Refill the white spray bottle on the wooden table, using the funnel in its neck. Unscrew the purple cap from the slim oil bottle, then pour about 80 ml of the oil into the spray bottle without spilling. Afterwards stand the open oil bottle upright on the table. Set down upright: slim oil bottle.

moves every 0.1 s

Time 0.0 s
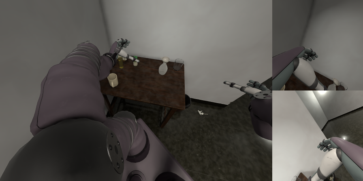C556 R616596329490538592599510507114t515476637i521609641m504609641r487610636l472611618e562525209 L490587376575546547541523412114t515524637i521391641m504391641r487390636l472389618e478530250

Lt500499500i500501500m500501500r500501500l500501500
L499501502498499500500t500489502i500512500m500512500r500512500l501510503
L498504507496498500500
L496509515491495500500t500491501i500511500m500512500r500512500l500507501
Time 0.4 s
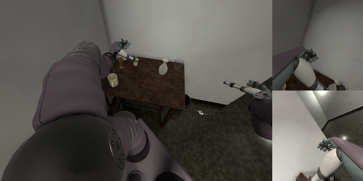C556 R616596329490538592599510507114t515476637i521609641m504609641r487610636l472611618e562525210 L489588377574548547542521412097t515514639i521402641m504402640r487401636l473399621e479529251

R500499499 L494515523486492500500t500494500m500505500r500505500l500504500
L492518529483490500500t500494501i500502500m500501500r500503500l500504500
L491520532482489500500t500486502i500507500m500503500
L489522534483487500500t500501500i500501500m500501500
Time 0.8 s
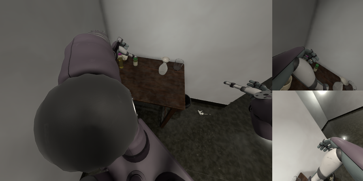C556 R616596329490538592599510507114t515476637i521609641m504609641r487610636l472611618e562525209 L487595387569557544552503415080t515503641i521409641m504407641r488405636l473403621e482526261

L488524535485485500500t500504499
L487526534489482501500
L487526533493480502500
L487525530498479503500
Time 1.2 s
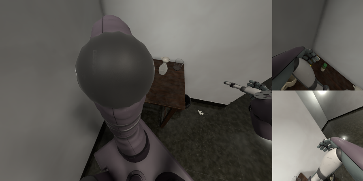C556 R616596329490538592599510506114t515476637i521609641m504609641r487610636l472611618e562525209 L482603398560563548567493426088t515509640i521407641m504406641r488405636l473403621e488523276

L487524527501479504500
L487524523503479504500
L487524521505479504500
L489524520506479505500
